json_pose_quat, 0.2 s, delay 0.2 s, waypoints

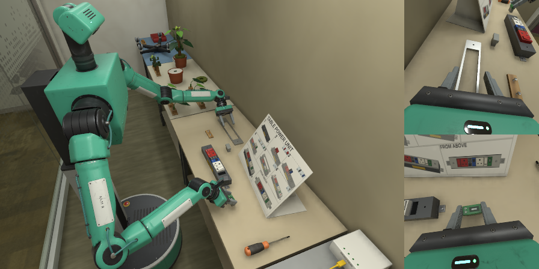R 560 -286 58, 69 17 -70, 24 -97 0, 43. L 695 289 49, 13 -82 -56, -99 -16 2, 60. Base. Camera 362 -911 942, 10 78 -62, 99 -16 -4
{"right": {"position": [0.560, -0.286, 0.058], "rotation": [0.048, -0.917, -0.109, -0.382], "gripper": 0.043}, "left": {"position": [0.695, 0.289, 0.049], "rotation": [0.310, 0.675, -0.568, 0.355], "gripper": 0.060}, "base": [0.000, 0.000, 0.000]}

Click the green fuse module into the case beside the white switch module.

{"right": {"position": [0.561, -0.250, 0.114], "rotation": [0.104, -0.890, -0.245, -0.370], "gripper": 0.033}}
